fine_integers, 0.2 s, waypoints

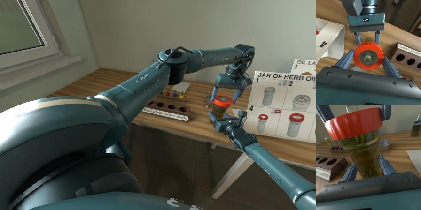R 640 207 51, 58 80 -17, 81 -59 0, 61. L 636 203 150, 0 0 -100, -60 80 0, 82. Base. Head 48 38. Camera 87 64 484, 53 58 -62, 74 -67 0
64017,20710,5122,-18176,-9260,-15290,6148,63625,20260,14998,9966,-29767,53,8174,0,0,0,8377,6646

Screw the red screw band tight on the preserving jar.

63862,20663,5120,-18088,-9359,-15178,5164,63615,20269,15022,9658,-29868,-19,7174,12,-2,-1,8375,6646
